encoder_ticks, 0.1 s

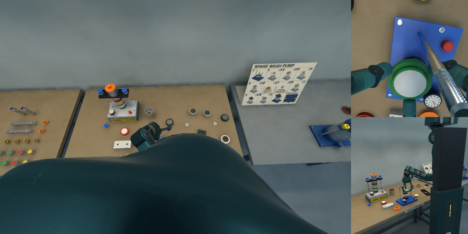R joints -58 -9 119 -34 -87 -127, 280 200 114, 1 0 -100, -100 2 -1, 53, tips 0 -34 153, 31 18 152, -31 18 152. Torso joints 794. Base. Camera 90 17 868, 43 13 -89, 29 -96 0
1391,1947,3405,1664,1054,607,53,0,-34,153,31,18,152,-31,18,152,794,0,0,2048

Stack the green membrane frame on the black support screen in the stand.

1367,1927,3385,1688,1112,584,39,0,-29,151,26,15,151,-25,14,151,794,0,0,2048
